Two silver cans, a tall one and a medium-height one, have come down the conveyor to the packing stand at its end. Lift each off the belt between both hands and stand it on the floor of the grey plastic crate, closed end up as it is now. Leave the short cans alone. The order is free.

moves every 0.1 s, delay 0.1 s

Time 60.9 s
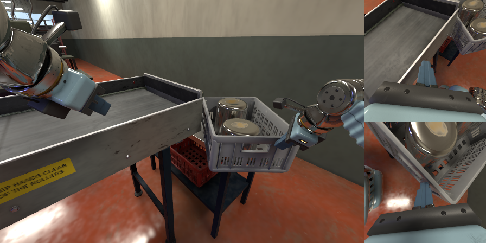C529 R583572348495587548550460577000e586560251 L459529323509567574591525466000e447532212 E460529

R524498526502489492500e509502524
R523498528503489492500
R522498529503490492500
R520498528503490492500
R518498528503491493500
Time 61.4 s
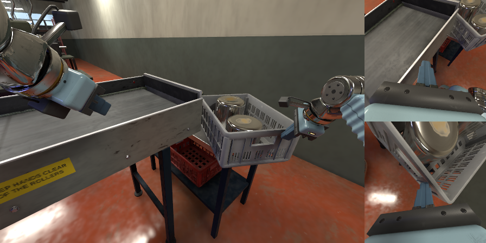C529 R595572361497586551529452583000e589561263 L459529323509567574591526466000e447532212 E460529

R514498524502492494500e504502522
R511498521502494494500e504503519
R507498515502495495500
R504498511
R502499505501499499500
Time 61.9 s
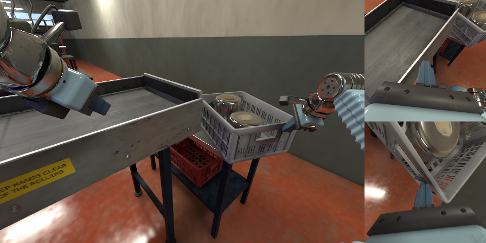C529 R601572371499585553514448584000e591561271 L459529322509567574591525466000e447532212 E460529

hold
hold
hold
R503499498
R508498498501501499500
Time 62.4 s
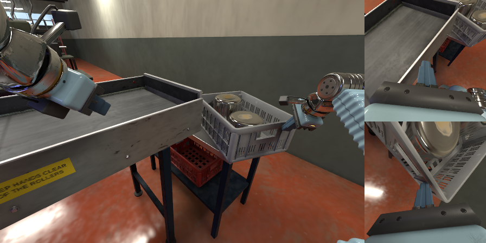C529 R601572372499585553514447584000e591561272 L459529322509567574591525466000e447532212 E460529

R517498499502503497500
R523498502503504496500
R526498505504504495500
R525498508504504496500
R518498510503503496500
